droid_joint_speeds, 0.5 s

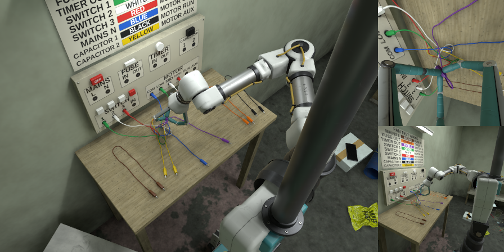R joints 106 53 -107 132 66 -67 -57, 584 -117 115, 41 16 -90, -74 64 -22, 6, tips 0 -5 163, 11 4 167, -11 4 168. Torso joints 286. Base. Camera -17 295 1036, 44 -41 -80, -66 -75 1

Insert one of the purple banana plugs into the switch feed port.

[-0.37, -0.23, -0.16, -0.43, -1.28, 0.28, -0.23, 1.00, 0.000, 0.000, 0.002, -0.002, 0.002, -0.002, 0.000, 0.000, 0.000, 0.002, 0.000, 0.000, 0.000]
